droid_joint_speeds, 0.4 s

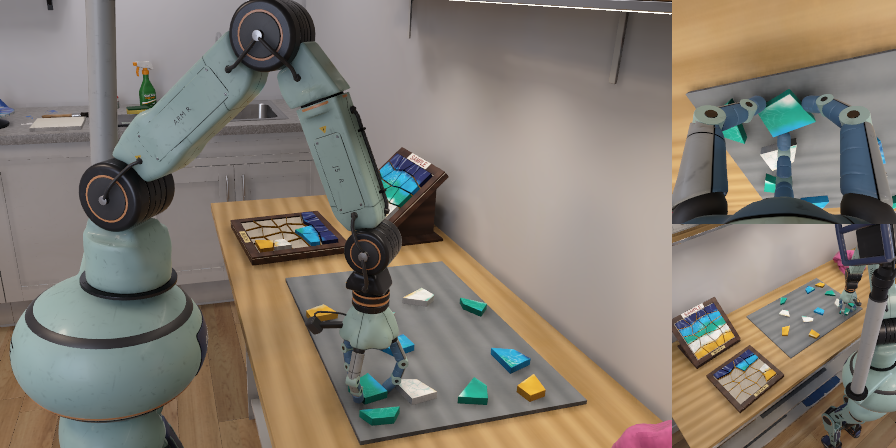R joints 33 36 118 6 23 -87, 347 -240 27, -1 0 -100, 66 75 -1, 50, tips 0 -32 146, 28 16 146, -30 17 146. Torso joints 312. Base. Camera 49 -1074 654, 26 90 -36, 96 -27 1

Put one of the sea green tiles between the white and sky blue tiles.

[-0.06, -0.18, 0.06, -0.08, 0.11, 0.14, 0.76, 0.000, 0.003, -0.001, -0.003, -0.002, -0.001, 0.004, -0.002, -0.001, 0.000, 0.000, 0.000, 0.000]
